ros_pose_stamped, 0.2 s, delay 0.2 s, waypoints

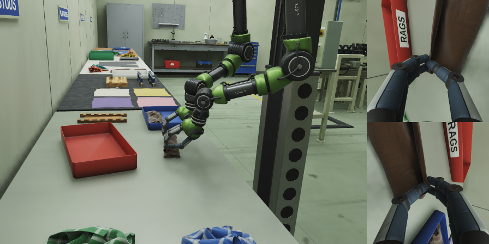R 405 -88 866, 78 4 -62, 62 -12 78, 0, tips 0 -6 146, 12 5 147, -12 5 147. L 423 84 866, 76 -21 -62, -63 3 -78, 0, tips 0 5 146, 12 -6 147, -12 -6 147. Base. Camera 637 1257 1316, -22 -93 -29, -98 21 4
right_pose: {position: {x: 0.4053, y: -0.0877, z: 0.8657}, orientation: {x: 0.667, y: 0.603, z: 0.337, w: 0.278}}
right_gripper: {position: 0.0000}
right_thumb: {thumb_x: 0.0000, thumb_y: -0.0056, thumb_z: 0.1464}
right_index: {index_x: 0.0115, index_y: 0.0045, index_z: 0.1474}
right_middle: {middle_x: -0.0115, middle_y: 0.0048, middle_z: 0.1468}
left_pose: {position: {x: 0.4232, y: 0.0844, z: 0.8660}, orientation: {x: -0.595, y: 0.675, z: -0.366, w: 0.238}}
left_gripper: {position: 0.0000}
left_thumb: {thumb_x: 0.0000, thumb_y: 0.0053, thumb_z: 0.1462}
left_index: {index_x: 0.0115, index_y: -0.0063, index_z: 0.1472}
left_middle: {middle_x: -0.0115, middle_y: -0.0060, middle_z: 0.1470}
base: {forward: 0.0000, left: 0.0000, turn_left: 0.000}

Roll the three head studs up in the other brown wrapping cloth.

right_pose: {position: {x: 0.4086, y: -0.0884, z: 0.8617}, orientation: {x: 0.667, y: 0.603, z: 0.337, w: 0.278}}
right_thumb: {thumb_x: 0.0000, thumb_y: 0.0189, thumb_z: 0.1324}
right_index: {index_x: 0.0115, index_y: -0.0153, index_z: 0.1375}
right_middle: {middle_x: -0.0115, middle_y: -0.0134, middle_z: 0.1373}
left_pose: {position: {x: 0.4241, y: 0.0844, z: 0.8619}, orientation: {x: -0.595, y: 0.675, z: -0.366, w: 0.238}}
left_gripper: {position: 0.0005}
left_thumb: {thumb_x: 0.0000, thumb_y: -0.0193, thumb_z: 0.1317}
left_index: {index_x: 0.0115, index_y: 0.0125, index_z: 0.1374}
left_middle: {middle_x: -0.0115, middle_y: 0.0128, middle_z: 0.1373}
base: {forward: -0.0001, left: 0.0001, turn_left: 0.000}
